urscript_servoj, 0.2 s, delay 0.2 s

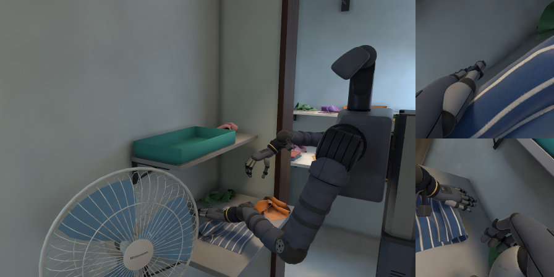R joints 38 63 -48 125 61 -50 11, 472 -175 952, 13 12 -98, 71 68 18, 51, tips 14 14 124, 21 80 125, 4 80 125, -12 81 122, -28 83 109. L joints 16 10 -42 84 -35 -44 62, 598 55 756, 46 -2 -89, -89 2 -46, 28, tips 56 -104 74, 26 -141 100, 5 -154 102, -17 -141 102, -40 -122 86. Torso joints 713. Base. Camera -50 1109 1419, 52 -83 -21, -85 -53 0
servoj([0.6648, 1.1061, -0.8291, 2.1877, 1.0668, -0.8771, 0.1978]) # right
rq_move(118) # right
set_thumb([0.014, 0.014, 0.124]) # right
set_index([0.021, 0.080, 0.125]) # right
set_middle([0.004, 0.080, 0.125]) # right
set_ring([-0.012, 0.081, 0.122]) # right
set_little([-0.028, 0.083, 0.109]) # right
servoj([0.2739, 0.1730, -0.7287, 1.4624, -0.6089, -0.7626, 1.0822]) # left
rq_move(180) # left
set_thumb([0.056, -0.104, 0.074]) # left
set_index([0.026, -0.141, 0.100]) # left
set_middle([0.005, -0.154, 0.102]) # left
set_ring([-0.017, -0.141, 0.102]) # left
set_little([-0.040, -0.122, 0.086]) # left
set_torso([0.713])
set_base([0.000, 0.000, 0.0000])

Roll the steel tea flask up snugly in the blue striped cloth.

servoj([0.6664, 1.1044, -0.8295, 2.1859, 1.0679, -0.8786, 0.1969]) # right
set_thumb([0.015, 0.014, 0.124]) # right
servoj([0.2373, 0.1850, -0.7285, 1.4970, -0.6341, -0.7683, 1.0883]) # left
rq_move(179) # left
set_thumb([0.055, -0.105, 0.075]) # left
set_index([0.027, -0.143, 0.097]) # left
set_middle([0.004, -0.153, 0.103]) # left
set_ring([-0.017, -0.145, 0.097]) # left
set_little([-0.039, -0.122, 0.085]) # left
set_base([0.000, 0.000, 0.0001])
